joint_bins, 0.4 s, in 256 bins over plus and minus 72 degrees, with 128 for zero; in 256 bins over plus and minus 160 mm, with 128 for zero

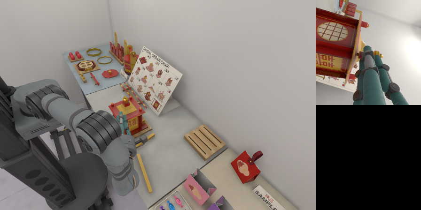R joints 75 -3 71 102 4 117 -4, 332 -212 934, 42 91 0, -78 36 51, 17. Torso joints 720. Base. Camera 146 -699 1505, 46 55 -70, 80 -60 5

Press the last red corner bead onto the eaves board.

128 128 129 127 128 128 128 18 128 128 128 128
